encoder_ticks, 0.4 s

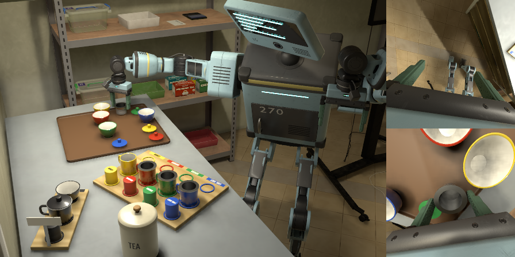R joints -41 45 87 76 77 -95 -54, 5 -787 810, 0 0 -100, -8 -100 0, 73. L joints 149 48 -82 119 -60 105 -104, 391 203 1058, 0 0 -100, 0 -100 0, 110. Torso joints 327. Base. Camera 1640 151 1654, -84 -29 -46, -33 94 0
1582,2559,3035,2916,2919,964,1430,73,3742,2596,1118,3397,1363,3243,862,110,327,0,0,2048

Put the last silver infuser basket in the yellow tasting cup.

1573,2562,3052,2921,2923,951,1434,57,3742,2596,1118,3397,1363,3243,862,110,327,0,0,2048
